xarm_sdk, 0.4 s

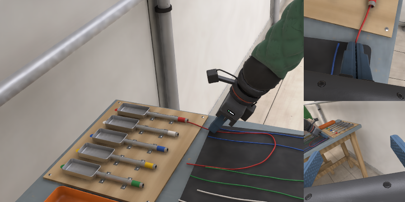R 595 -95 1055, 39 92 -7, 92 -39 -5, 110. L 571 620 839, 55 11 -83, 19 -98 0, 0. Camera 127 1371 1461, 55 -65 -52, -80 -59 -11
right.set_servo_cartesian([594.7, -95.1, 1055.3, -147.6, -85.1, 34.6])
right.set_gripper_position(850)
left.set_servo_cartesian([570.6, 620.2, 839.1, -180.0, -33.8, 11.2])
left.set_gripper_position(3)

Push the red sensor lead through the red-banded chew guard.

right.set_servo_cartesian([594.8, -94.9, 1055.3, -147.5, -85.2, 34.5])
left.set_servo_cartesian([600.6, 622.5, 845.5, -180.0, -34.0, 11.0])
left.set_gripper_position(0)
